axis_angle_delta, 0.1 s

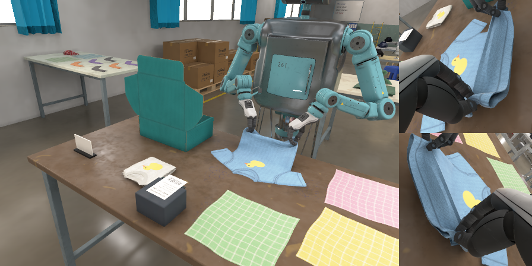R 313 -93 892, -10 0 -99, 76 64 -8, 0, tips 18 45 121, 20 58 126, 5 53 123. L 312 118 889, -10 -1 -100, -76 65 7, 0, tips 16 -44 123, 21 -56 126, 4 -52 124. Base. Camera 1418 345 1395, -76 -50 -42, -56 83 3

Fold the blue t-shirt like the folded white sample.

right position: 0.4 0.2 2.5; rotation: -0.15 0.94 -0.31 3.2; thumb: 0.3 2.9 -1.7; index: -0.1 -2.6 -1.3; middle: 0.0 -0.7 -0.4
left position: 0.5 0.4 2.7; rotation: 0.12 0.86 0.49 4.1; thumb: 0.4 -3.2 -1.8; index: -0.2 2.8 -1.4; middle: 0.1 1.0 -0.5
base: 0.0 0.0 0.0
